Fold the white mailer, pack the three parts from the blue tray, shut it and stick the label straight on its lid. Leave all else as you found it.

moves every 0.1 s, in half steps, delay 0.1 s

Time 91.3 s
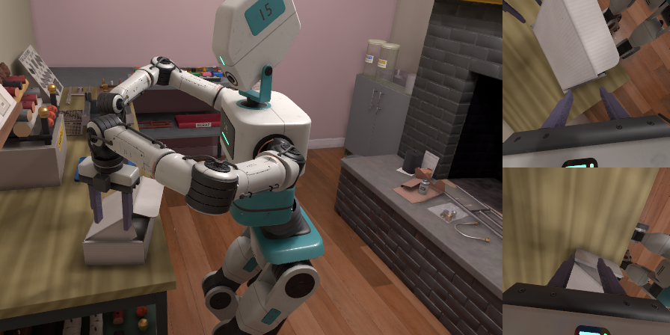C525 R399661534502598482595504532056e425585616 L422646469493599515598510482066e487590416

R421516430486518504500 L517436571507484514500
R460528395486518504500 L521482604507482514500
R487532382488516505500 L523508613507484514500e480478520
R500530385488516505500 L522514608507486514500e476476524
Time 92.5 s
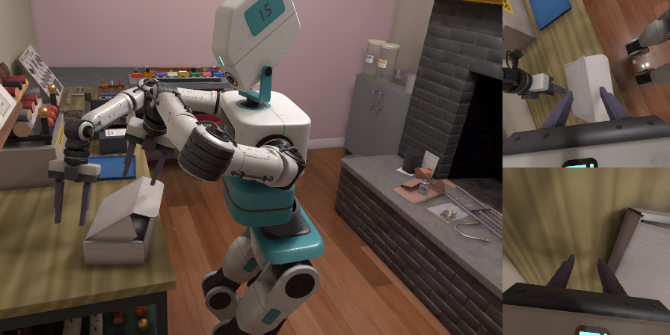C525 R381671498493594466599510507056e421597587 L430635504469593519595531507066e483577424

R504500501 L500506500
R517500502500498500500 L501532501500498500500
R530500502500496500500 L502558504500496500500
R530500502 L502560504
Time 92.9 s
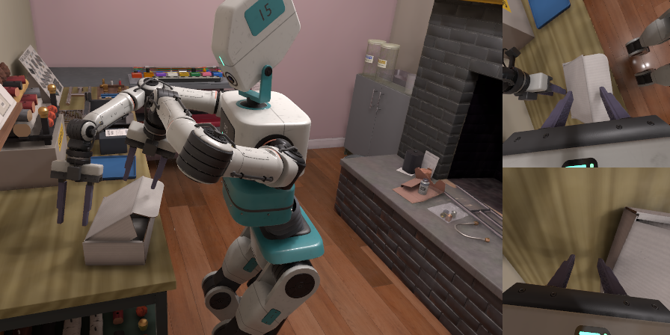C525 R383671498493594465599510508056e421597588 L430639504468593518595531508066e482578424

R521500503 L501550501
R513500501 L496538499e494508500
L490534499e493506502
R500500500 L480530498e489514504
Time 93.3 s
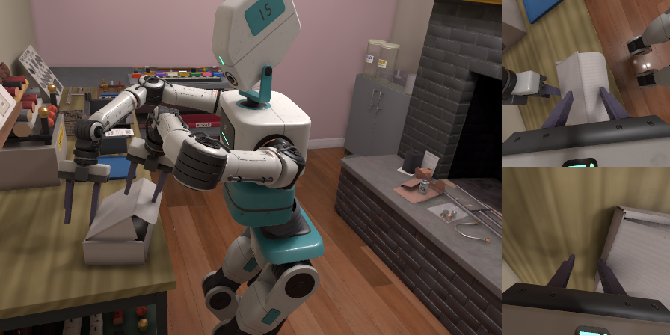C525 R387671498493594465599511509056e421595590 L430650505468593518595531508066e480582423

L473528497
L471526496
L476524497
L484522500500500503500
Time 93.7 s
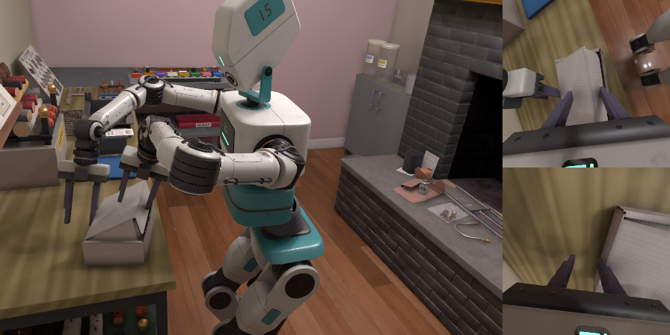C525 R387671499493594465599510509055e421595590 L425656504469593518595530508067e478585424

L493518499500500506513
L503518500
L510520501500498500500
L516522500501498487500
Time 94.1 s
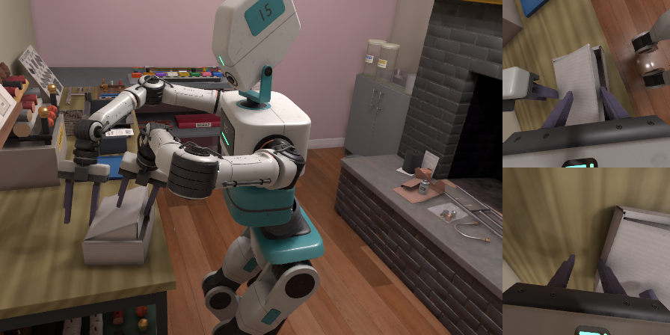C525 R387671499493594465599510509055e421595590 L425661504468593518595531509080e477588424

R500496503 L520522502503500473500
R490472523500498506500e501476523 L517520502503500460500
R479444551502498510500e506454548 L514520502506500454500
R477430581502500513500 L509518502506500457500
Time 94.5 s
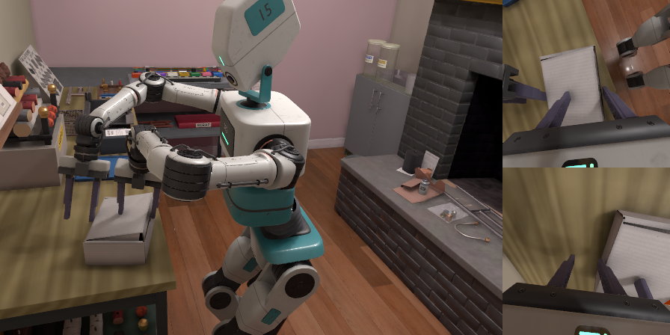C525 R385665504490593466599514510056e421590595 L428664504493598520599506509080e472591427

R482432605504500514500 L504518501503500463500
R492446624504498514500 L504512501501500477500
R500462636504498514500 L504508501501500490460
R504472640505498515500 L504484498498492496460e504482501
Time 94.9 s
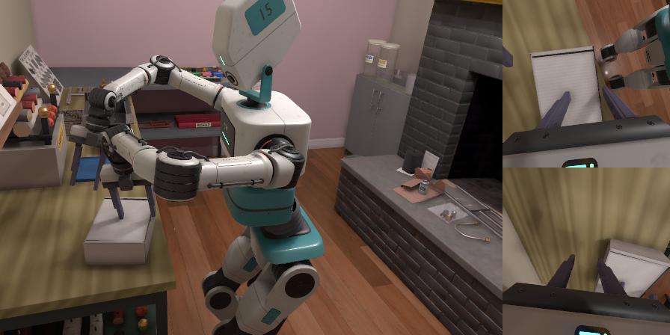C525 R384653526481593467597524510056e425583613 L428665504508597522599490509080e468593431

R506476641507498514510 L498456490497484497460
R506480644507498514500e565508619 L464444468496474499460
R505486646505498515500e575522617 L426452445494468500460
R502494646505498515500e582540610 L404468434493464499469
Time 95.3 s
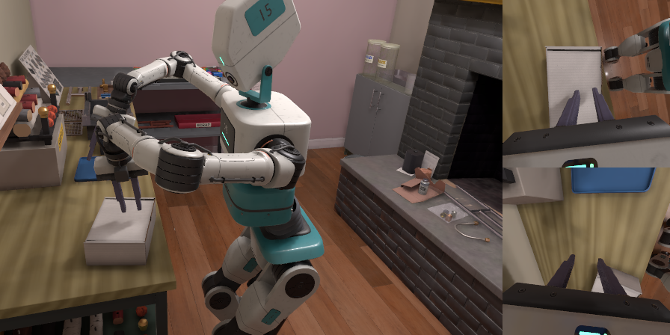C525 R386648557470590470593535513065e438583641 L422656500506598520596489524021e469589431

R502500646507498514500e588552599 L396478430492464501500
R502504646507500514500e595562586 L402482432493468502500
R500504644505500515500e601576576 L414484440493470502500
R501504647505498515500 L435490456495478503500
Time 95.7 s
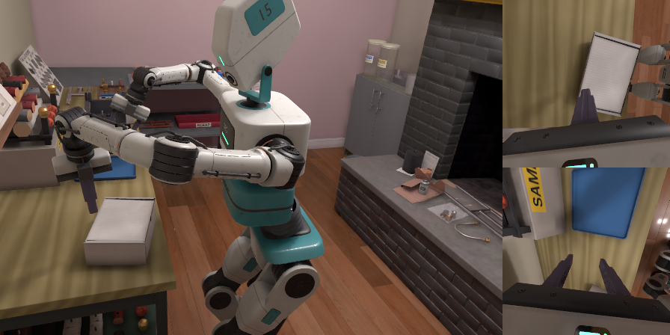C525 R387648589459587472588546515066e458594664 L401651485502599517587491549000e466587436

R501504650507498514500 L456494472495486503500
R501502647507500514500 L478498483496492502500
R499502646505500515500e586572515
R501504647505500515500e578572505
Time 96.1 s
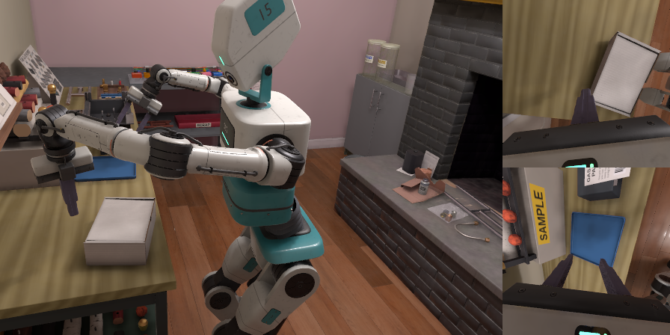C525 R388648625449582475581556518066e486616674 L393650480499599514582493557000e462587441

R499506646505500515500e564560497
R495512645505500515500e551544494
R487518641505498515500e537528495
R482528626507500514500e520520496
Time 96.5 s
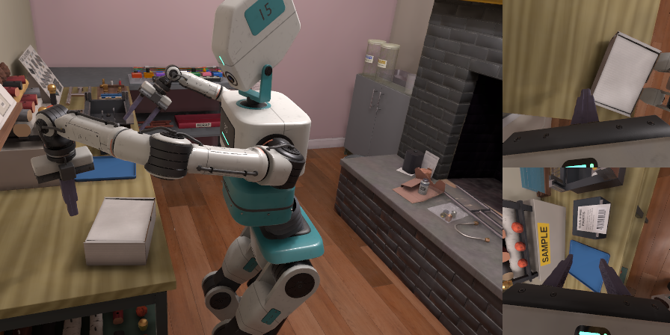C525 R387650652441577476574564520066e496625673 L393650480499599514582493557000e462587441

R480530605505500512500e505514497
R482522575505500510500e501504499
R487514548503502505500e499502499
R493510523 L500500500
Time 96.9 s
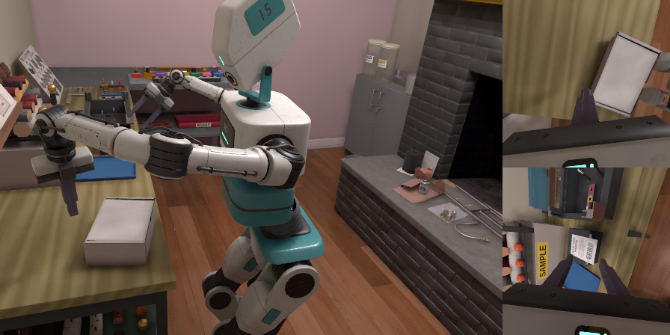C525 R384655673435572477569569523066e498628673 L393650480499599514582493557000e462587441

R496504510
R497500503501500501500
hold
R500500500
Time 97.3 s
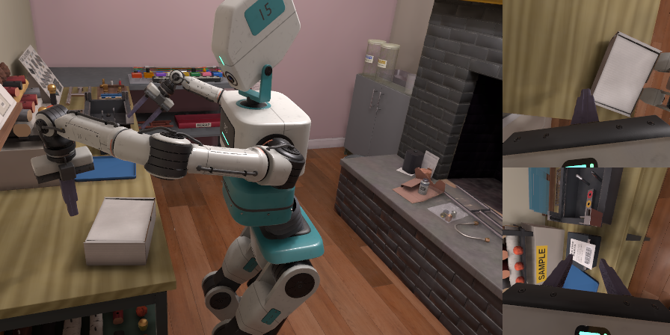C525 R383656675434572478568570523066e498628673 L393650480499599514582493557000e462587441

hold
R499504499497500503500
R490518494490498523500
R478534489484496542500e539572473
R469536486489498533500e518560476
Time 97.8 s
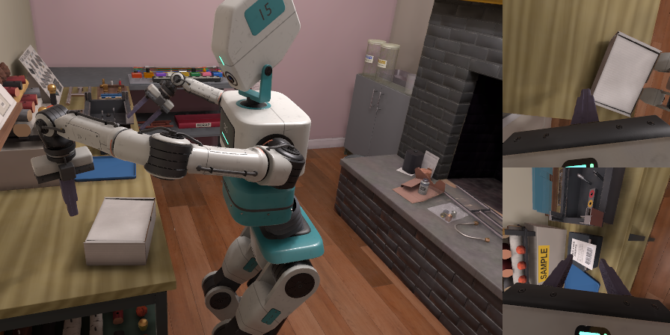C525 R382657674429566476563575521066e500632672 L393650480499599514582493557000e462587441

R467526486495500514460
R477514490499500504460
R491506495500500500460
R499502499
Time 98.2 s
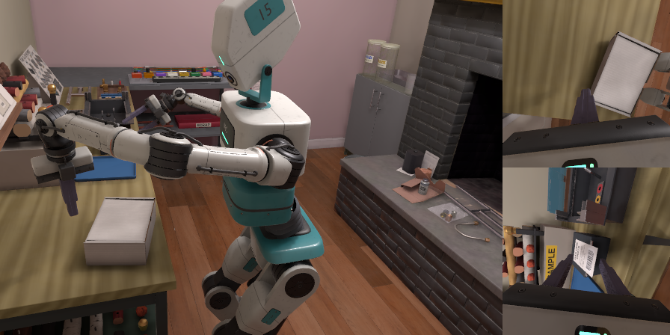C525 R376664671420553472550585518066e501639669 L393650480499599513582493557000e462587441

R500500500500500500460
R500500500500500500462
hold
hold
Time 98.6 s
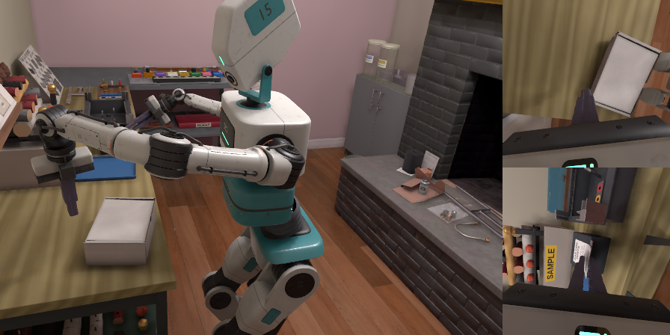C525 R376664671420553472550585518000e501639669 L393650480499599514582493557000e462587441

hold
hold
R494470498505500486500
R487438494510500474500
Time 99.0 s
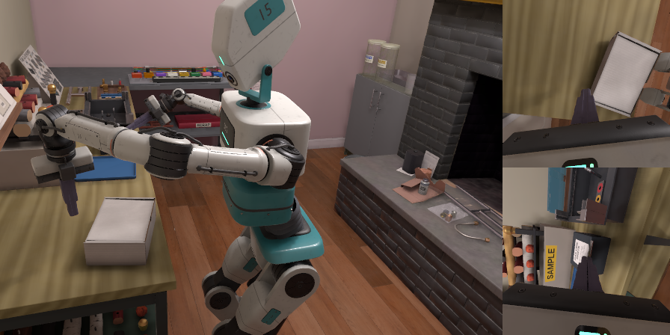C525 R376663671421554472551584518000e501639669 L393650480499599513582493557000e462587441

R483408477512500468500e433412524
R489396458512500465500e421412513
R501410423511504470500e435430504
R515440393507510477500
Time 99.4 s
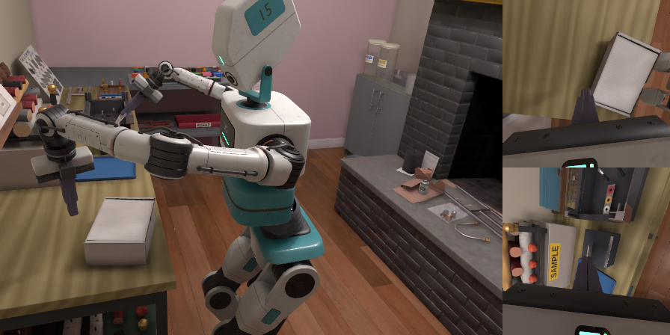C525 R373643664437574478570567524000e488621674 L393650480499599513582493557000e462587441

R525468375506514481500
R532488368505516483500
R534496365503518484500
R535498363502518483500
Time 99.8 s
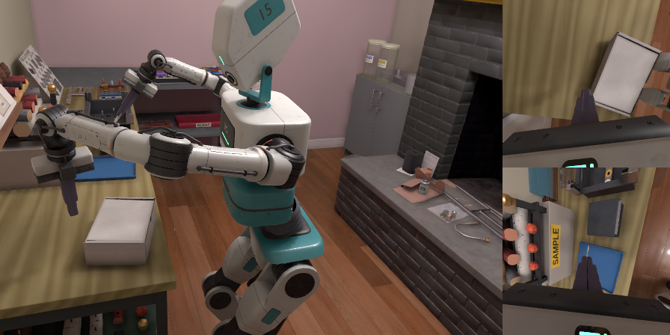C525 R379637633447584490582554517000e477608673 L393650480499599513582493557000e462587441

R535498363502516483500
R535498363500516484500e427418459
R537498365498510493500
R538496366499506501500
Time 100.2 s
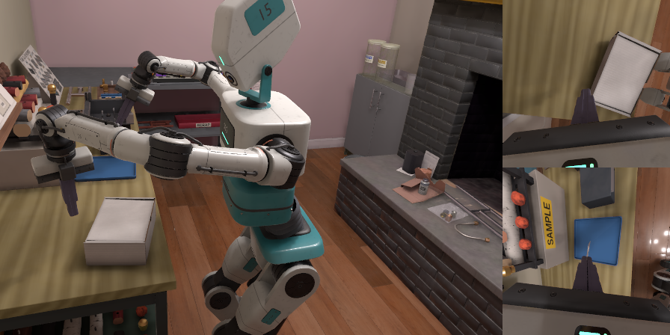C525 R386636606454589496588546509000e464596667 L393650480499599513582493557000e462587441

R541500363498502506500
R540500362496500510500e440434429
R540500362496498510500e441432413
R541500363495498509500e443436396
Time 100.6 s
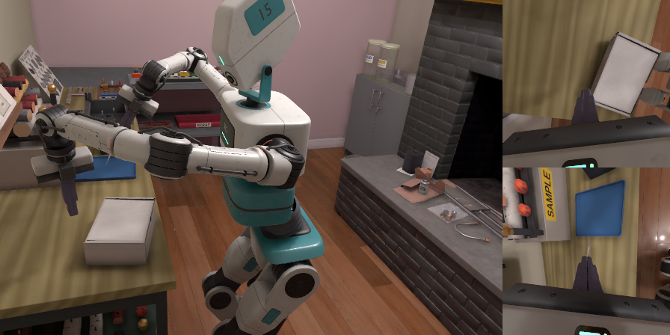C525 R394636576449586497586551508000e450581653 L393650480499599513582493557000e462587441

R541502363495500509500e446440377
R541502363496500510500e453448363
R544508363498500509500e464458353
R545514364498498509500e476470348
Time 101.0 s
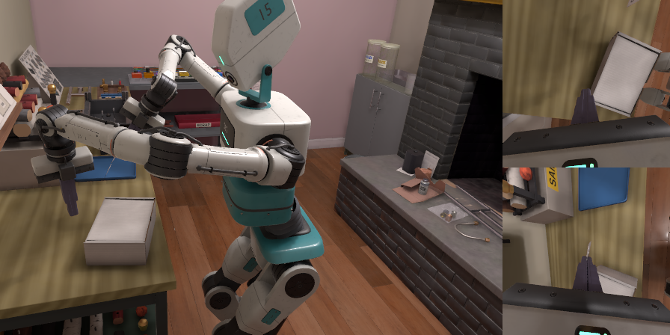C525 R403637546443582496582557507000e437567626 L393650480499599513582493557000e462587441

R546518367496498510500e489482346
R546520370496500510500e502496350
R541524384496500507500e512506366
R535526406498498506500
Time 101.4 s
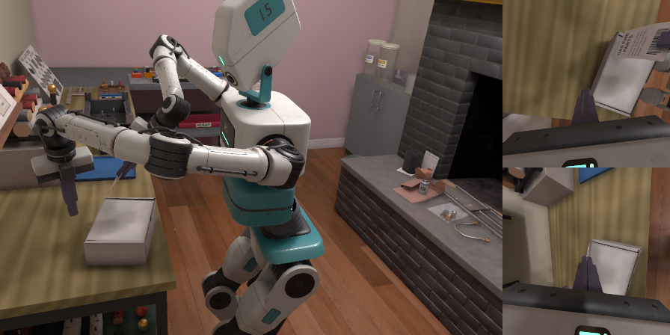C525 R413642517438578496578563507000e434563591 L393650480499599513582493557000e462587441

R529534449
R527546484
R533560502
R540568506
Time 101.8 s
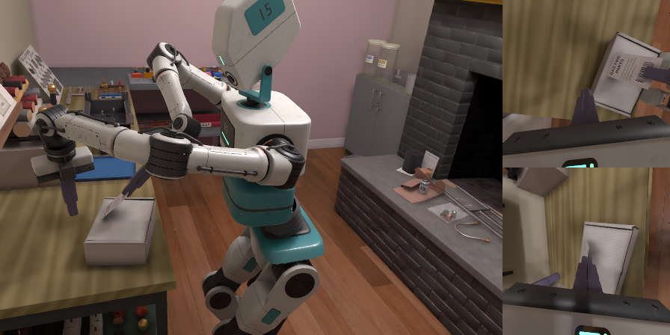C525 R420651507436577495576564507000e436566574 L393650480499599513582493557000e462587441

R531558504
R514542502
R504526501
R500512500500500500500
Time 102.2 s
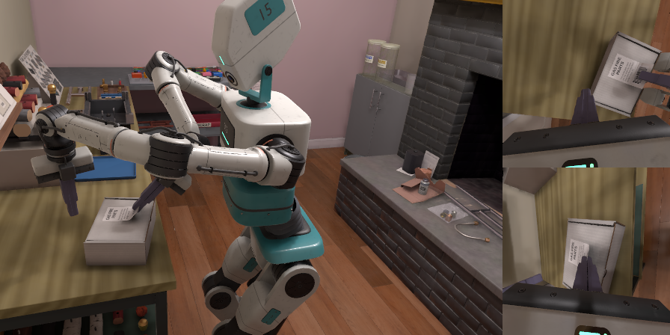C525 R425662508436577494576564507000e435572567 L393650480499599513582493557000e462587441

hold
R500500500
hold
hold
L514510523497500500500
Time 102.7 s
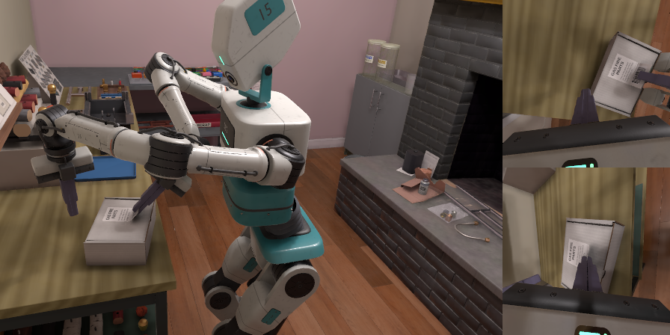C525 R425663508436577494576564507000e435572567 L393650480499599514582493557000e462587441

L530520551493500502500
L541530574487500502500
L551536588486500501500e488484529
L551544588486500501500
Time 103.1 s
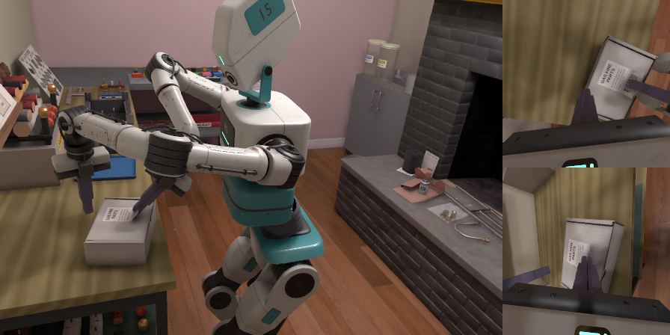C525 R425663508436577494576564507000e435572567 L400655492498600507582498558000e462586442

L544550577489500501500
L526550549
R500500500500500500512 L510546525
L503528508
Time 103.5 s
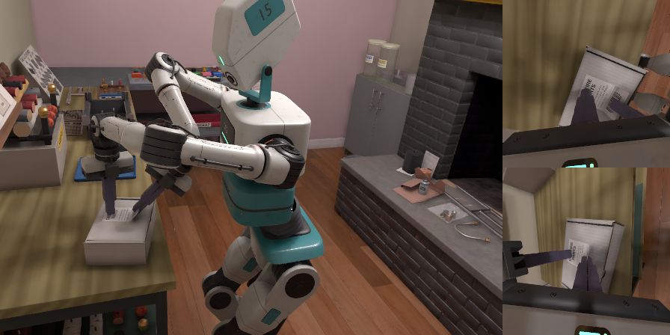C525 R425663508436577494576564507000e435572567 L408666506497600500582503558000e458586449

L502514504
hold
hold
hold
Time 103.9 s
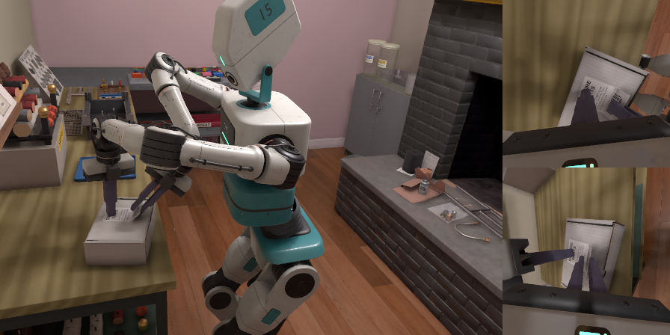C525 R425663508436577494576564507012e435572567 L408666506497600499582503558000e458587450

hold
hold
R503498503 L500512503
R520478504504494496500 L503496503
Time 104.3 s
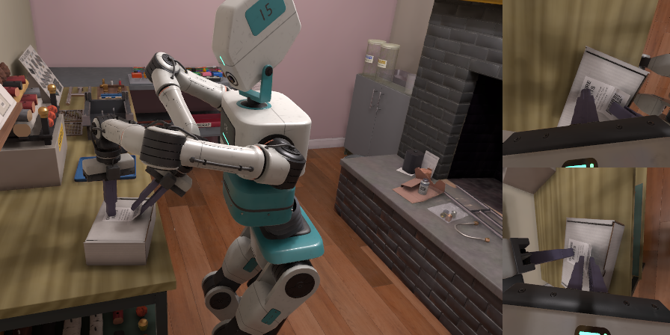C525 R426663508436577494576564507012e435572567 L408666506497600499582503558000e458587450

R538456515508488491500 L510480504e505486497
R537446546513482488500 L534478504500500500500e515476486
R526446579516478485500 L554494505e517482478
R508452600515476484500 L541518505e509498484
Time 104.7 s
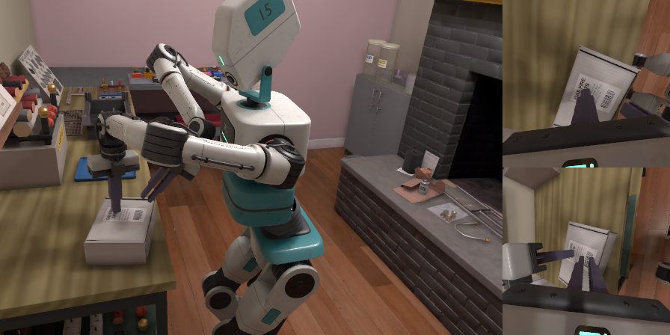C525 R433652518444582493580556522012e435565580 L415664507497600500582503557000e460583447

R491460607515478484540 L517530502
R476470609517478483540 L504524501
R467474610517476483540e505522654
R461480607517478483540e518530646 L503496500
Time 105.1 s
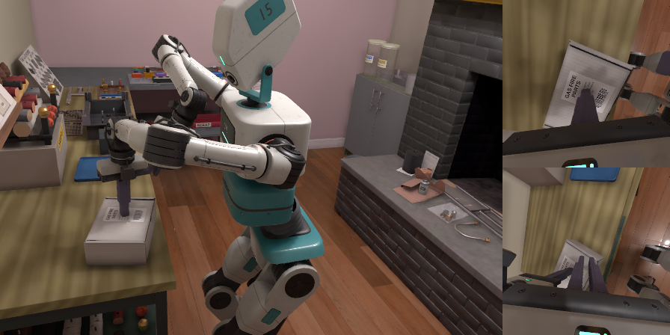C525 R431645538454589493580545540012e433565605 L417666507496600500582503557000e460584446

R462482600516480485540e525536626 L510480501
R471484581513484488523e526532595 L534480504
R478486561511488491500e521524564 L554494505
R486492533507494495500 L541516502
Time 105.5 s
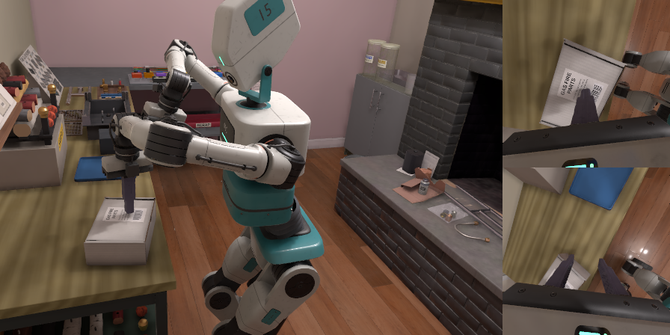C525 R424641558465593496577532555060e438572633 L423664508497600500582503557000e462582445

L518530500
L504526501
R500502500
L500514500
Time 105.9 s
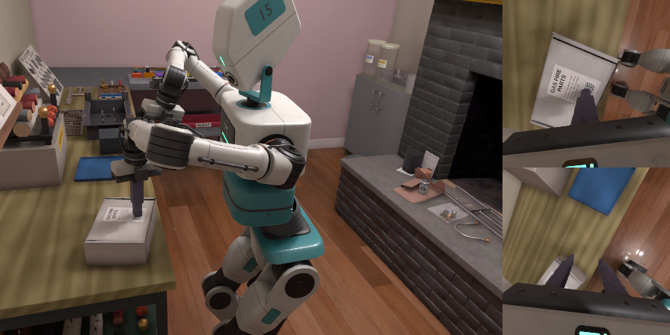C525 R423640560466594497577530557060e440573637 L426667508497600499582503558000e463583443

hold
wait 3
R496500499
hold
hold
